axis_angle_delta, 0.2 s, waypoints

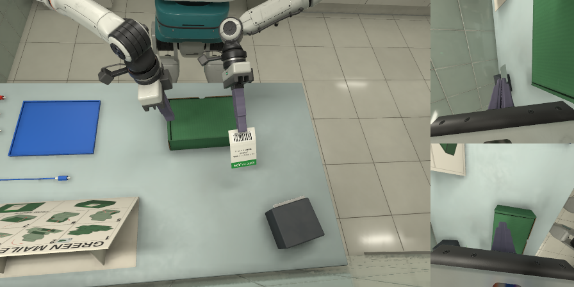R 558 -85 157, 8 21 -97, -100 -3 -9, 0. L 608 116 169, 87 10 -49, -48 -7 -87, 0. Base. Camera 923 -36 781, -40 11 -91, 7 99 9

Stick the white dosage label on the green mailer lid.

right position: 0.0 0.0 0.0
left position: -3.8 -3.6 -0.2; rotation: 0.15 -0.60 -0.79 1.6; gripper: 0.0
base: 0.0 0.0 0.0
